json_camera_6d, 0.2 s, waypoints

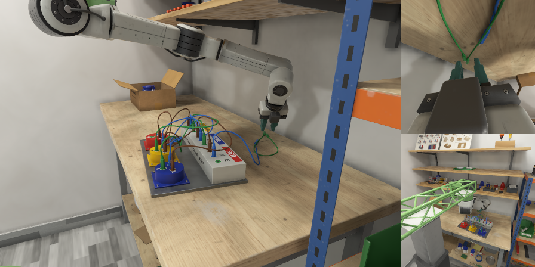R 261 -27 1043, 1 60 80, -100 1 0, 29. Base. Camera 387, -1 -94 -33
{"arm": {"position": [0.261, -0.027, 1.043], "rotation": [0.006, 0.799, -0.601, -1.000, 0.010, 0.003], "gripper": 0.029}, "base": [0.000, 0.000, 0.000]}

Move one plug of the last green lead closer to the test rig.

{"arm": {"position": [0.265, -0.028, 1.055], "rotation": [-0.073, 0.814, -0.577, -0.995, -0.023, 0.093], "gripper": 0.029}, "base": [0.000, 0.000, 0.000]}
